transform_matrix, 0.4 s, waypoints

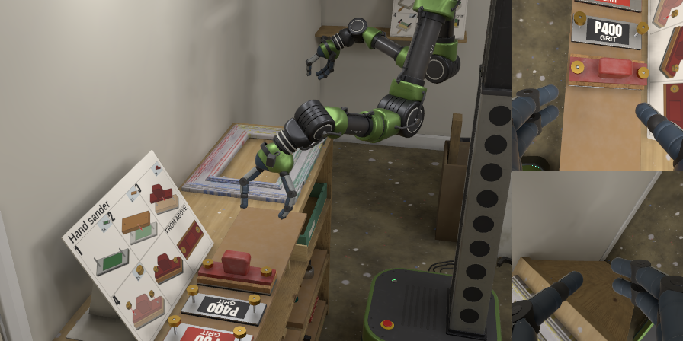R 524 -342 1026, 49 -13 -86, -73 -61 -32, 28, tips 0 -24 145, 12 22 146, -12 22 147. L 427 724 1044, 13 45 -88, 99 -3 13, 78, tips 0 48 145, 12 -47 147, -12 -47 147. Base. Camera 64 1941 1781, 27 -85 -45, -96 -28 -3
right matrix: 0.481 -0.727 0.490 0.524 -0.783 -0.607 -0.133 -0.342 0.395 -0.319 -0.861 1.026; gripper: 0.028; thumb: 0.000 -0.024 0.145; index: 0.012 0.022 0.146; middle: -0.012 0.022 0.147
left matrix: -0.036 0.991 0.129 0.427 0.894 -0.026 0.448 0.724 0.447 0.132 -0.885 1.044; gripper: 0.078; thumb: 0.000 0.048 0.145; index: 0.012 -0.047 0.147; middle: -0.012 -0.047 0.147
base: 0.000 0.000 0.000

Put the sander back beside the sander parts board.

right matrix: 0.481 -0.727 0.490 0.524 -0.783 -0.608 -0.133 -0.342 0.395 -0.319 -0.862 1.025; index: 0.012 0.022 0.147; middle: -0.012 0.021 0.146
left matrix: -0.036 0.991 0.131 0.424 0.897 -0.025 0.441 0.719 0.440 0.133 -0.888 1.046
base: 0.000 -0.001 0.000
